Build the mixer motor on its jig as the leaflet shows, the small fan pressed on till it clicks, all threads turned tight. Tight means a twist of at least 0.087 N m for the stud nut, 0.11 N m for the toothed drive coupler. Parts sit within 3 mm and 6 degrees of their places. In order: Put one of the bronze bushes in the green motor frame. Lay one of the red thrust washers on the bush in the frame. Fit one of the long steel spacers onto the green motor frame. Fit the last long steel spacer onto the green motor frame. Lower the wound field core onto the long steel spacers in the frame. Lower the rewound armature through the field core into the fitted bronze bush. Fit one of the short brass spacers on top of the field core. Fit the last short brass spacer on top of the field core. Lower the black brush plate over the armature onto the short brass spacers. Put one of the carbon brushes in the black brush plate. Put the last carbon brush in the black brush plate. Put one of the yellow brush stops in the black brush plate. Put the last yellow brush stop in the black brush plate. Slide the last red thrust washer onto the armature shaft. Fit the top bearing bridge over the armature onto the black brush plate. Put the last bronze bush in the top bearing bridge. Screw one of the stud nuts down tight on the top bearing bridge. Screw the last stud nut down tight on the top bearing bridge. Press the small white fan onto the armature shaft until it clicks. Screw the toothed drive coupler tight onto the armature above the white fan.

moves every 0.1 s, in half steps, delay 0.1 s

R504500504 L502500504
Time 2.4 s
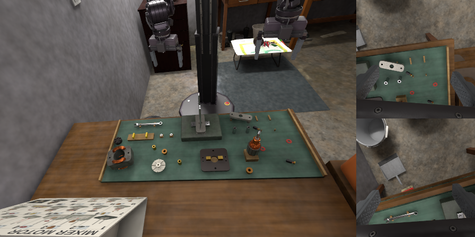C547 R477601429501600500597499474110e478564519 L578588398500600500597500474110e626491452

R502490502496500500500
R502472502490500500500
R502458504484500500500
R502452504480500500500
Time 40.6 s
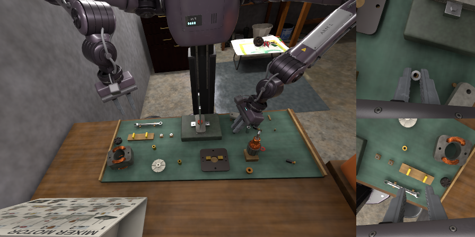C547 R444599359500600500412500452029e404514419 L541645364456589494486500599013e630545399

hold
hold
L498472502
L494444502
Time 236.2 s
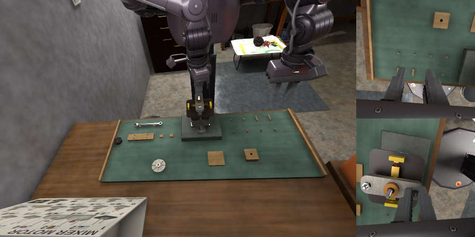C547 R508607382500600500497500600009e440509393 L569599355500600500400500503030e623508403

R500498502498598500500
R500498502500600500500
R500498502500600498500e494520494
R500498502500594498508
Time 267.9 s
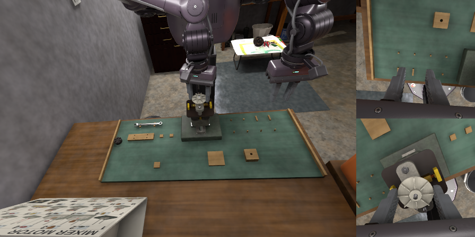C547 R507605372500600500407500537053e441508393 L569599355500600500400500503030e623508403

hold
hold
hold
R498496504 L496498502500502500527
R498476504 L492498504494512500500
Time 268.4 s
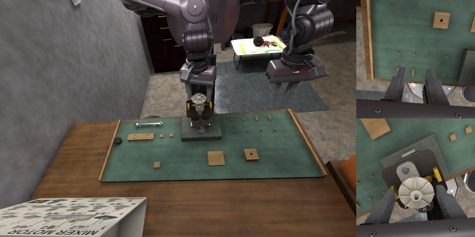C547 R507605372500600500407500537062e441508393 L569599355500600500400500503030e623508403

R492454502500496500500 L486498506488524500500
R466452498500482500500 L480496508482534502500
R436460497500464500500 L476496510480538504500
R414470495500452500500e441478543 L474496510480538504500
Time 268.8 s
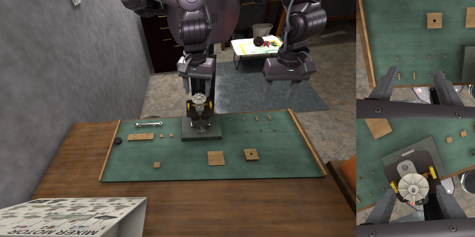C547 R503597372500600500404500528062e434503399 L566599356497599490403499524057e626508406

R404480491500446500486 L476498508482538504500e524522514
R400494489500442500500 L478498506484536506500e528528516
R402508491500442502500 L480498506486532508500
R408526491500444502500 L480496508486532510500
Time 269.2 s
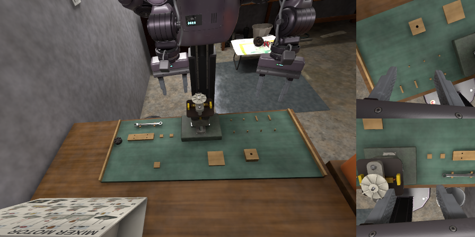C547 R481594370500600500401500486052e420501410 L561599358488597479414500550057e632513410

R412540493500446500500 L478496510486532510500
R416552493500450500500 L478496510486532510500e524534520
R418556493500452500500e458544513 L478496510488532510500e526538520
R420558493500452500500e456556513 L478498510490532512500
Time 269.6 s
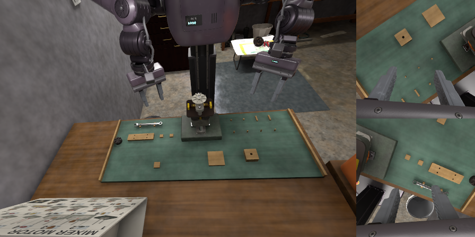C547 R462604368500600500415500448048e409509416 L557598360474593474429500570057e638520415

R420560493500454502500e460558512 L478498508488530514500
R420560493498454502500e462558516 L478498512488530514500
R422558495498452500500e466556520 L478498514490530516500
R422556495500452500500e472554518 L476498512490530518500
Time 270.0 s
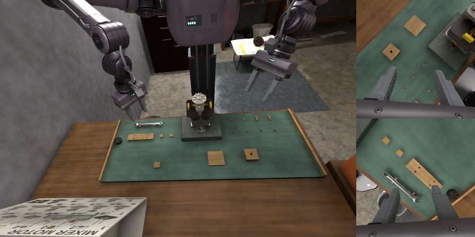C547 R446615367500600500435500424048e402518419 L552598361461588474445500584057e641525420

R420558493500452500500e476550518 L474500512490530518500
R420558491498452500500e482544516 L474500512490528520500
R422558493498454500500e486540514 L474500512492526522500e510532514
R428552493498456500500e490538510 L474500514492526524500
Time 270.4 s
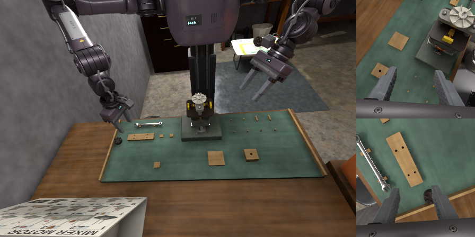C547 R428629365500600500467500406048e396529425 L546598364443579479466500594057e645530425

R436548495500460502500e494530504 L474502514492524526500
R458542499500474502500e502518492 L474502512494522528500
R482534498498488500500 L472504512496520530500
R494518500 L472506514496516532500e498520494
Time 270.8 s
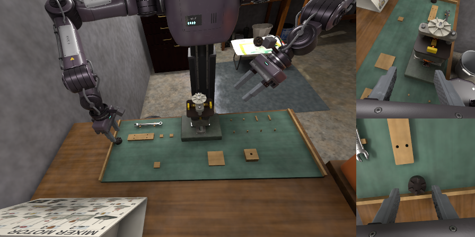C547 R414640364500600500495500400048e394536426 L540598367425566488484500599057e646535427

R500504502500498500500 L472508514496514534500e498524490
L472506512496510534500
L472506510496508536500
L470510510496508536500
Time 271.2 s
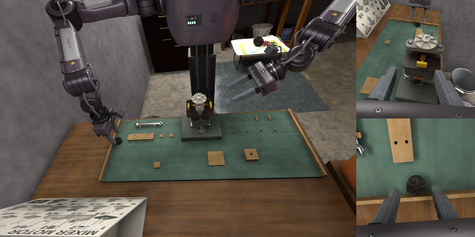C547 R413643364500600500497500400048e394537426 L534600369410544496495500600057e646540425

L468510510498508534500
L462508510500506534500
L456508511500506530500
L454506509500504520500
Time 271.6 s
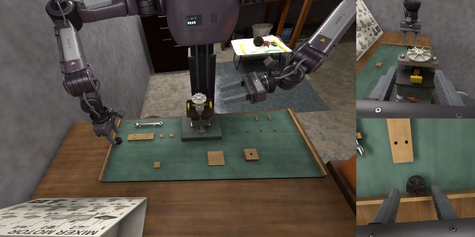C547 R413643364500600500497500400048e394537426 L525603371401516502502500600057e640547414

R500498502 L460502504500502512500
L478500504
L494500502
hold
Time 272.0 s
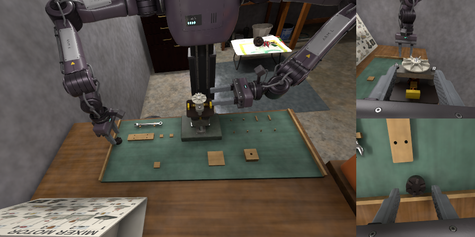C547 R413643364500600500497500400048e394537426 L518603372400508504504500600057e638550410

hold
hold
hold
hold
L504500502
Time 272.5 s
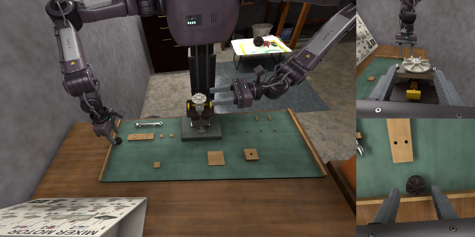C547 R413643364500600500497500400048e394537426 L518603372400509504504500600057e637550410

hold
hold
hold
R502514502
R502528500
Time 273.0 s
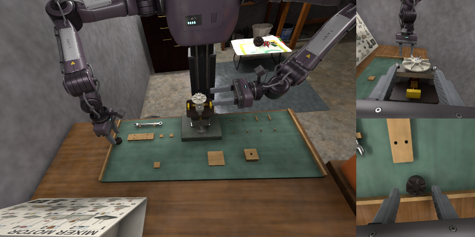C547 R413643364500600500497500400048e394537426 L518604372400509504504500600057e638550410

R502528502 L500498502
R502520502498500500500
R500510502
hold
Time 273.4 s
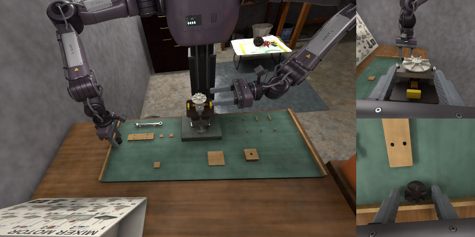C547 R414649364500600500497500400048e395539424 L518604372400509504504500600057e638550410

hold
R502498502500500500480
hold
R500498502
hold
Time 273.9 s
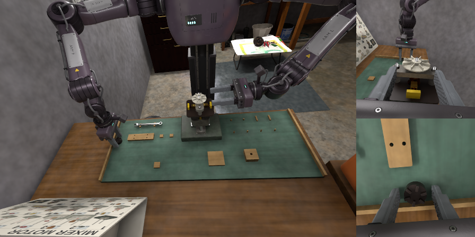C547 R414649364500600500497500400048e395539424 L518604372400509504504500600057e638550410

hold
hold
hold
R502498502500500502494
hold
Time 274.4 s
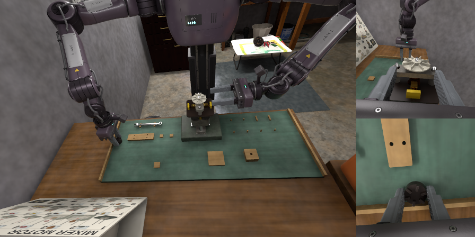C547 R413649364500600500497500400033e395539424 L518604372400509504504500600057e638550410

hold
hold
R508474504500498500500
R520448504500494500500
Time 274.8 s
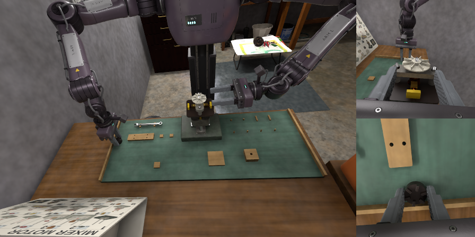C547 R414647364499600500498500400033e395538424 L518604372400509504504500600057e638550410

R540430506500488500500
R558422509500482500500
R566418509500480500500e508468492
R570418511502478500500
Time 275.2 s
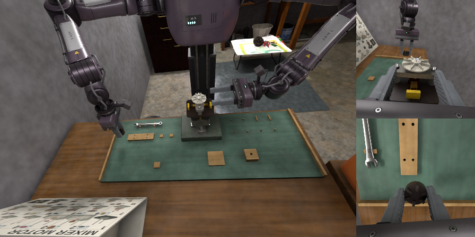C547 R424633365500600499508499400033e394535426 L518603372400509504504500600057e638550410

R572422511502476500500
R576428511502476500500
R584436511500474498500e530456468
R590442511500472498500e538450462
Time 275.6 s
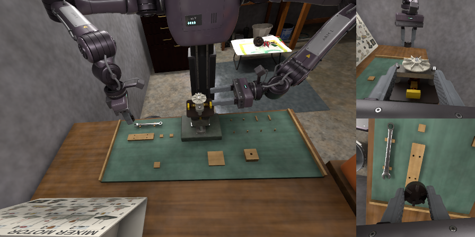C547 R441616366500600499526499403033e397528423 L518604372400509504504500600057e638550410

R592450513500470500500e543454457
R596458513500468500500e553448455
R600466513500468500500e559452453
R600472513502468500500e561464451
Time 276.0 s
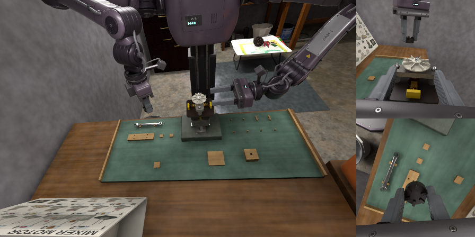C547 R462606368499600499548500412033e406516415 L518604372400509504504500600057e638550410

R600474513502468498500e563472453
R602474513500468498500
R602474515500468498500
R600474515500468500500e584460471
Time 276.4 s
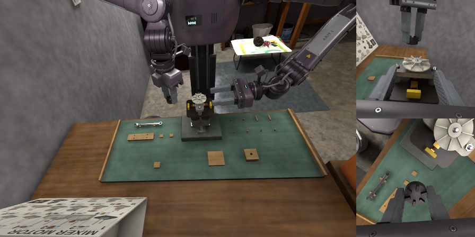C547 R488599371500600500571500429033e424508402 L518604372400508504504500600057e638550410

R596476513500468500500e586456479
R586480511500472498500e574474481
R558496509500480498500e550496483
R528510506500490500500
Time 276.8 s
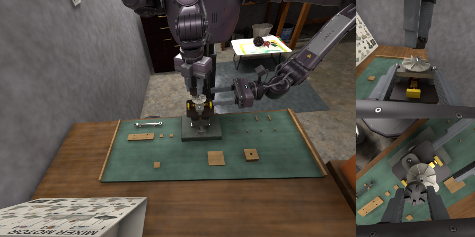C547 R505596372500600500583500445033e438501399 L519603372400508504504500600057e638550410

R508510502500496498500
hold
hold
hold
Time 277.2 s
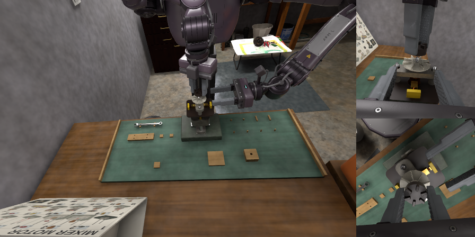C547 R507598372500600500585500447033e441502397 L518604372400509504504500600057e638550410

R498506504 L488500504
R498512504 L476502504
R496514504 L470502502e482504474
R496514504 L470502502
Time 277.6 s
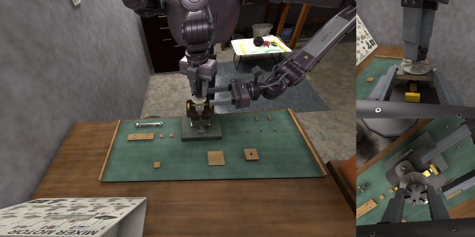C547 R508599373500600500585500447033e441503396 L515604372400508504504500600057e636551408

L472502502
L474502504
L484500504
hold
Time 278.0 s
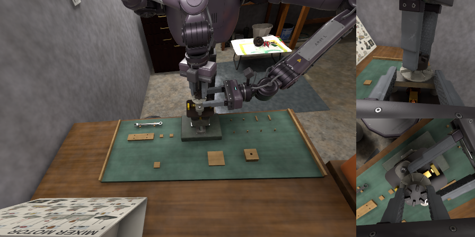C547 R507601373500600500585500447033e442503396 L509605372400509504504500600057e633552404

hold
L500498502498500500488
hold
hold
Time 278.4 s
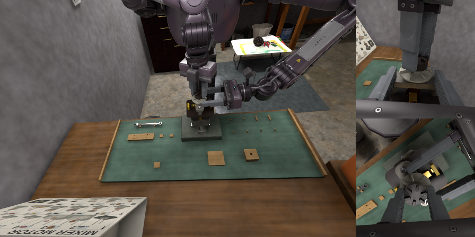C547 R507601373500600500585500447033e442503396 L509605373400508504504500600057e633552404

hold
hold
L494498502
hold
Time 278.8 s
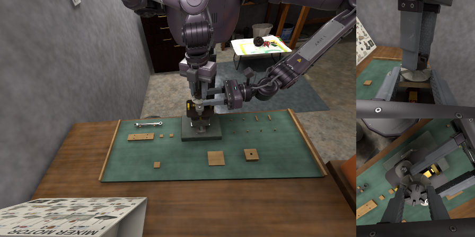C547 R507601373500600500585500447033e441503396 L510605373400508504504500600046e633552404

hold
R500500502500544500500
R500500502500588500500
R500500502500602500500
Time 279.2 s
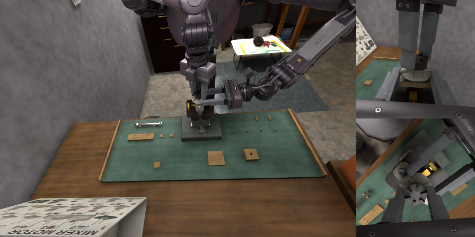C547 R507601373500600500570500429033e441504395 L510605373400509504504500600046e633552404

R500500502500604500500
R500500504500604500500e504500498
R500500504500602500500
R500500504500602500500e502504498
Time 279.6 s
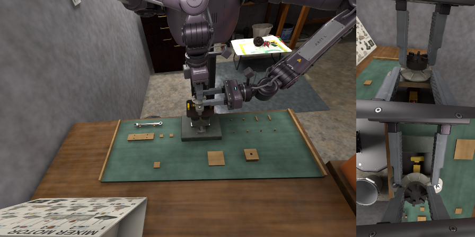C547 R507601373500600500499500400033e440507394 L510605372400509504504500600046e633552404

R500500502500604500500e504494502
R500500502500604500500
R500500504500604500500e504502498
R500500502500604500500e504496500
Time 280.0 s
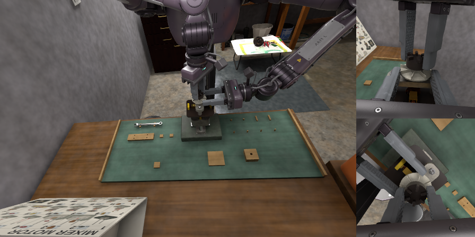C547 R507601373500600500428500431033e440508394 L510605373400509504504500600046e633552404

R500500502500602500500
R500500502498602500500e504500498
R500500502498604500500e506496500
R500500502500604500500e504504498
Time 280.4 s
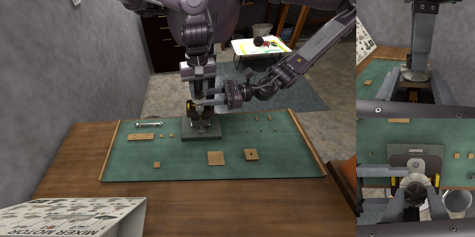C547 R507601373500600500400500502033e440507394 L510605373400509504504500600046e633552404

R498500502500604500500e506498500
R498498502500602500500
R500498504500602500500e506500498
R500498502500602500500e508494500
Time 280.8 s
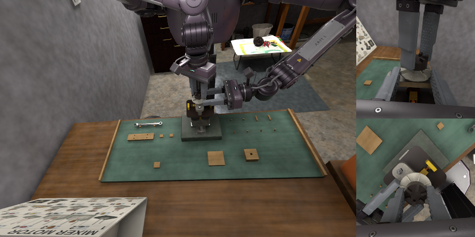C547 R507601373501600500432501573033e439508394 L510605372400509504504500600046e633552404

R500498504500602500500
R498498504500602500500e506502498
R498498502502602500500e508496500
R500498502502602500500e506502498
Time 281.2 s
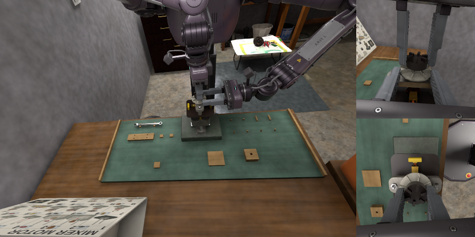C547 R507601373500600499504501600033e440507394 L510605373400508504504500600046e633552404

R500498504500602500500e506498500
R500498504500604500500
R500498504500602500500e500514492
R500498502500602498500
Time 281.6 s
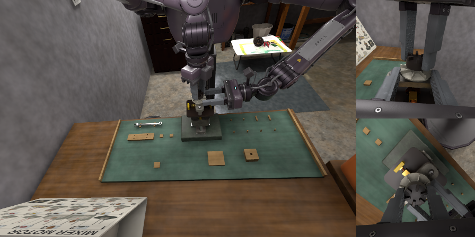C547 R507601373500600499575501567033e440508394 L510605373400509504504500600046e633552404

R500498504500596498510e498514494
R500498504502568500508
R500498504502536500500e496532488
R500498504500516498500
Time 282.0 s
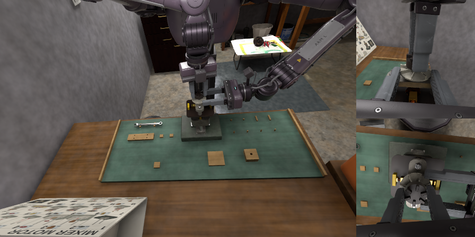C547 R507601373499600500599501510033e439513392 L510605373400508504504500600046e633552404

Re496518494
hold
hold
hold
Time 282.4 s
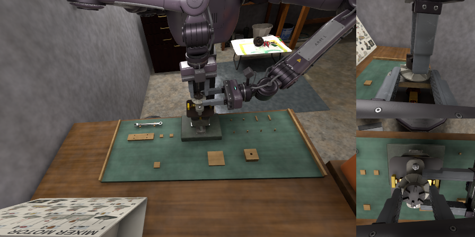C547 R508601373500600500600500508041e438515391 L510605372400508504504500600045e633552404

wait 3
R496500502
hold
hold
R496498502
hold
R498498502500492500500
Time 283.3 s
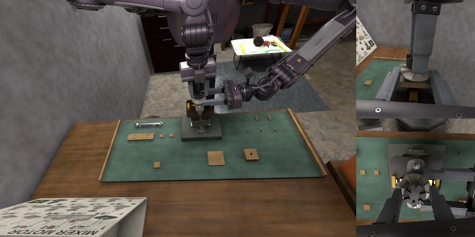C547 R507601373500600500600500508041e437515391 L510605372400508504504500600045e633552404

R498500504500456500500e508482504
R498500504500418500500
R498498502500402500500
R496498502500398500500e508480508
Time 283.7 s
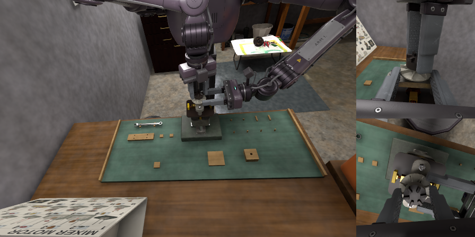C547 R507601373500600500587500549041e439512392 L510605372400508503504500600045e633552404

R496498502500398500500
R498498502500398500500
R498498502500400500500e510478508
R498498502500400500500
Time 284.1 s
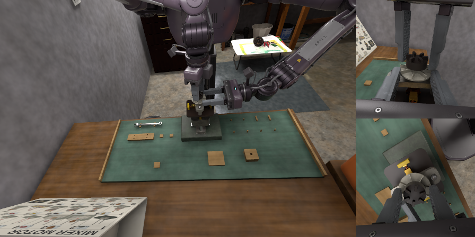C547 R507601373500600500535500594041e440508394 L510605372400508503504500600045e633552404

R498500504500398500500
R498500502500398498500e508478510
R496498502500400498500
R496498502500400500500
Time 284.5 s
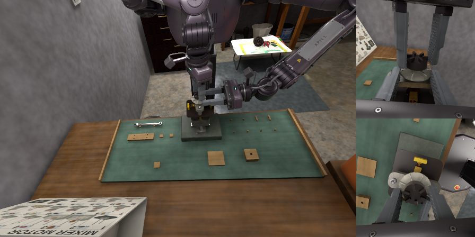C547 R507601373500600500450500587041e442502397 L510605372400508504504500600045e633552404

R498498502500398500500e514480510
R498498502500398500500
R498498504500400500500
R498498504500398498500e516478512
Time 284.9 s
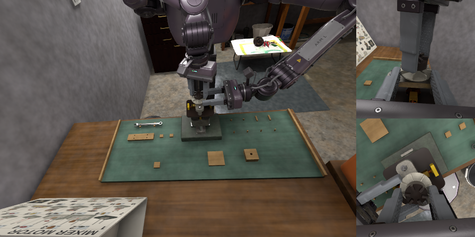C547 R507601373499600500407499536041e444498399 L510605372400508504504500600045e633552404

R496500502500398498500
R498498502500400500500
R498498502500400500500e520478514
R498500502500398498500
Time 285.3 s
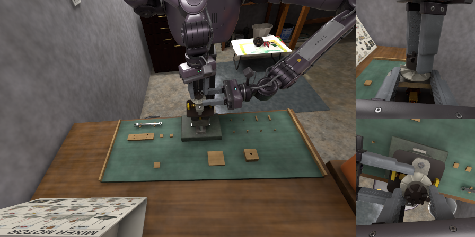C547 R507601373499600500413500450041e449492402 L510605372400508504504500600045e633552404

R498500502500398498500
R498498502500400500500e522480516
R498498502500400500500
R498498504500398500500
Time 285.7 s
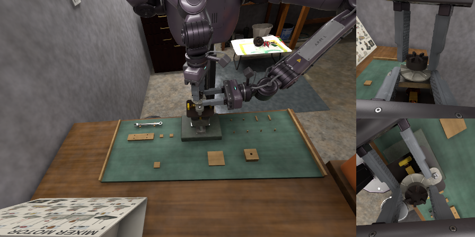C547 R507601373500600500465500406041e452488405 L510605372400508504504500600045e633552404

R496498502500398500500
R496498502500404498487e510494504
R498500502500434498500
R498500502500466500500
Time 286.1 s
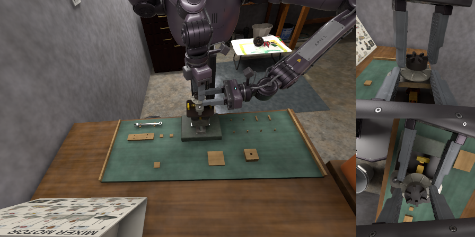C547 R507601373500600500540500408041e455485408 L510605373400508504504500600045e633552404

R498498502500486500500
R498498502500496500500
hold
hold
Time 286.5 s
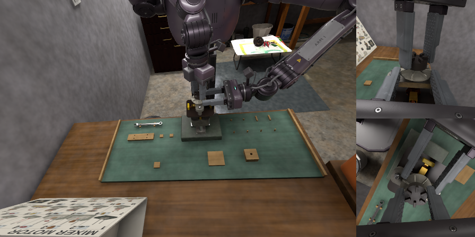C547 R507601373500600500555500416033e456484408 L510605372400508504504500600045e633552404

R498498502500500500494
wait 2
R498498502500546500500
R498498502498592500500
R496498502498604500500
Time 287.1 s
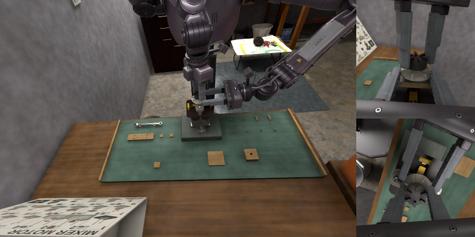C547 R507601373500600500532500405033e455485407 L510605372400508503504500600045e633552404

R496498502500604500500
R496498504500606500500
R496498504498606500500e486522484
R498498504500604500500
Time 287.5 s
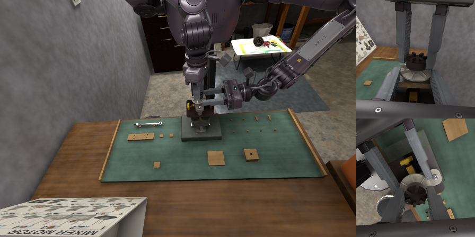C547 R507601372500600500453500412033e449491403 L510605373400508504504500600046e633552404

R498498504500604500500
R498498504500606502500
R498498504500606502500e494520486
R498498504500604502500
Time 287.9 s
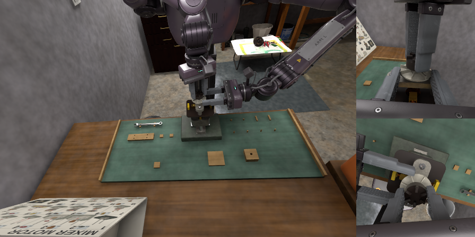C547 R507601372501600500403501474033e445496400 L510605373400508504504500600046e633552404

R498498504500604502500
R498498504500606502500e496522486
R498498504500606502500
R498498504500606502500
